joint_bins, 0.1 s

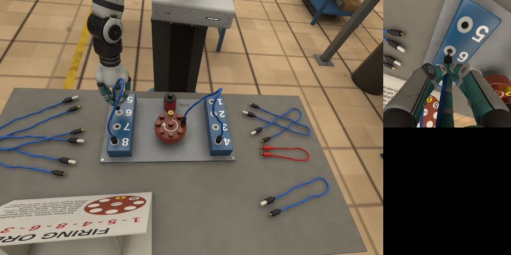R joints 26 29 120 11 20 -103, 511 -197 934, 20 -2 -98, 39 92 6, 5, tips 0 -9 148, 9 -2 147, 5 9 147, -7 10 148, -11 -3 148. Torso joints 755. Base. Camera 988 10 1537, -54 9 -84, -2 99 12

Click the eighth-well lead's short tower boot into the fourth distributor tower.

128 124 128 126 132 130 0 128 128 128 128 128 128 128 128 128 129 128 129 128 128 128 128 128 128 128
